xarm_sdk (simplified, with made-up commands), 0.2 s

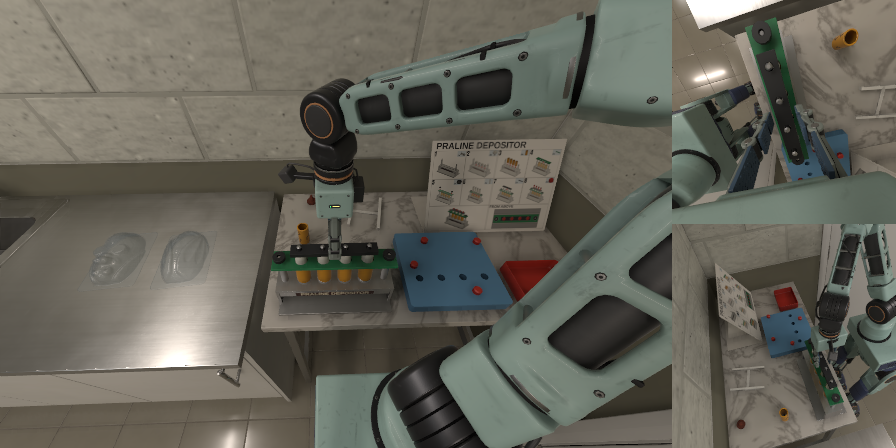R 332 125 227, 0 0 -100, 100 0 0, 40. Base. Camera 0 133 647, 68 -2 -74, -3 -100 0
arm.set_servo_cartesian([332.1, 124.9, 226.9, 179.9, 0.2, 90.1])
arm.set_gripper_position(247)
base.move(0.0, 0.0, 0.0)

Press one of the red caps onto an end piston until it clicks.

arm.set_servo_cartesian([338.8, 99.3, 251.7, 180.0, -0.2, 89.7])
arm.set_gripper_position(222)
